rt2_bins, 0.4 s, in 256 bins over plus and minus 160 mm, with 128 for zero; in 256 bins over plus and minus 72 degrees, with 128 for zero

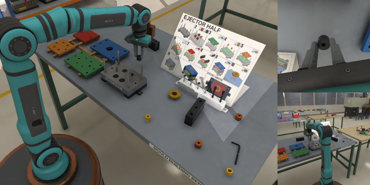R 666 16 77, 0 0 -100, -41 91 0, 26. Base. Camera 14 -788 793, 46 56 -69, 78 -62 1

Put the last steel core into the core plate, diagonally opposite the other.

0 67 98 162 128 128 130 254 128 128 128
